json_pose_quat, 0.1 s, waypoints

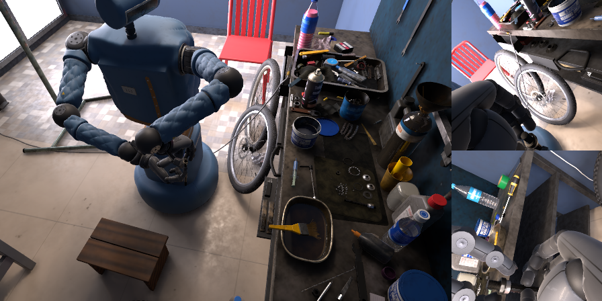R 505 311 85, -42 90 4, 81 40 -44, 0, tips 17 36 108, 24 52 109, 6 45 63, -14 43 56. L 507 307 125, -1 0 -100, 95 -33 -1, 24, tips 17 -27 123, 25 -67 125, 6 -67 125, -13 -40 67. Camera 1057 563 876, -63 -13 -76, -20 98 0
{"right": {"position": [0.505, 0.311, 0.085], "rotation": [0.679, -0.495, -0.487, -0.239], "gripper": 0.000, "thumb": [0.017, 0.036, 0.108], "index": [0.024, 0.052, 0.109], "middle": [0.006, 0.045, 0.063], "ring": [-0.014, 0.043, 0.056]}, "left": {"position": [0.507, 0.307, 0.125], "rotation": [0.003, -0.814, -0.581, 0.002], "gripper": 0.024, "thumb": [0.017, -0.027, 0.123], "index": [0.025, -0.067, 0.125], "middle": [0.006, -0.067, 0.125], "ring": [-0.013, -0.040, 0.067]}}

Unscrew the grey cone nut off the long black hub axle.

{"right": {"position": [0.504, 0.311, 0.085], "rotation": [0.677, -0.496, -0.488, -0.239], "thumb": [0.023, 0.050, 0.102], "index": [0.023, 0.033, 0.090], "middle": [0.006, 0.044, 0.063], "ring": [-0.013, 0.042, 0.056]}, "left": {"rotation": [0.003, -0.811, -0.585, 0.000], "index": [0.025, -0.067, 0.124], "middle": [0.006, -0.066, 0.124]}}
